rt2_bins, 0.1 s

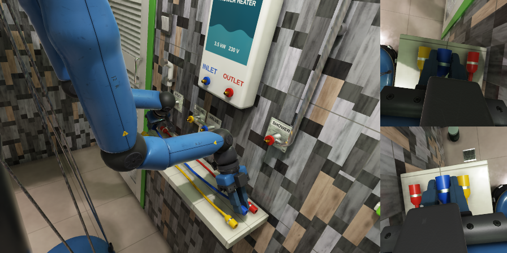R 495 -333 61, 11 -56 -82, -99 -5 -9, 23. L 483 231 62, 9 57 -82, 100 -2 9, 22. Base. Camera -14 -624 627, 57 67 -49, 80 -58 13

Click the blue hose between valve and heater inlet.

0 122 131 143 128 127 138 255 122 125 144 128 126 118 255 128 128 128
